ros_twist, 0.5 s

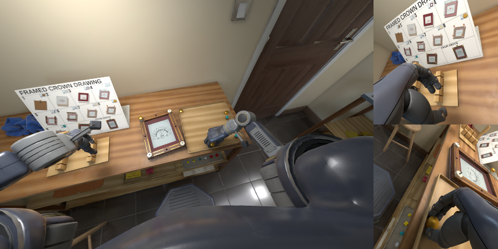R 344 -223 819, 0 -1 -100, 10 100 -1, 18, tips 15 30 125, 24 64 125, 6 64 125, -10 40 63, -21 40 56. L 373 310 1001, 0 0 -100, -87 -50 0, 35, tips 15 -22 124, 24 -71 125, 7 -72 125, -10 -40 66, -21 -39 60. Base. Head -13 57. Camera 100 -15 1467, 53 -12 -84, -22 -97 0

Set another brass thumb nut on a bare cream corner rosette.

right_twist: {linear: {x: 0.000, y: 0.011, z: 0.048}, angular: {x: 0.00, y: 0.00, z: 0.01}}
right_gripper: {position: 0.003}
right_thumb: {thumb_x: 0.000, thumb_y: 0.000, thumb_z: 0.000}
right_index: {index_x: 0.000, index_y: 0.000, index_z: 0.000}
right_middle: {middle_x: 0.000, middle_y: 0.000, middle_z: 0.000}
right_ring: {ring_x: 0.000, ring_y: 0.000, ring_z: -0.003}
right_little: {little_x: -0.001, little_y: 0.002, little_z: -0.004}
left_twist: {linear: {x: 0.000, y: 0.000, z: 0.000}, angular: {x: 0.00, y: 0.00, z: 0.00}}
left_gripper: {position: 0.035}
left_thumb: {thumb_x: 0.000, thumb_y: 0.000, thumb_z: 0.000}
left_index: {index_x: 0.000, index_y: 0.000, index_z: 0.000}
left_middle: {middle_x: 0.000, middle_y: 0.000, middle_z: 0.000}
left_ring: {ring_x: 0.000, ring_y: 0.000, ring_z: 0.000}
left_little: {little_x: 0.000, little_y: 0.000, little_z: 0.000}
cmd_vel: {linear: {x: 0.000, y: 0.000}, angular: {z: 0.000}}
head: {pan: 0.00, tilt: 0.00}
